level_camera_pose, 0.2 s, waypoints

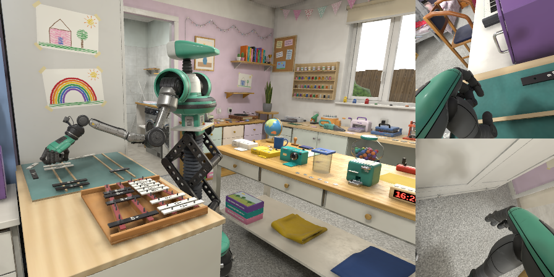R -338 379 1935, 27 96 7, -93 24 27, 96, tips 15 -12 123, 21 106 124, 4 106 125, -13 107 122, -28 104 102. L -650 360 1090, -17 98 12, 57 0 82, 16, tips 17 -25 106, 17 -69 107, 6 -43 74, -10 -41 66, -22 -39 60. Base. Camera 442, 1 20 98, 100 -3 0
R416595734527596507407524527096t500500500i500500500m500500500r500500500l500500500 L337590523483598512557500582016t500500500i500500500m500500500r500500500l500500500 B500500500

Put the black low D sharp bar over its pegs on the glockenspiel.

L325590528483598514565501576016m499500500l500500499
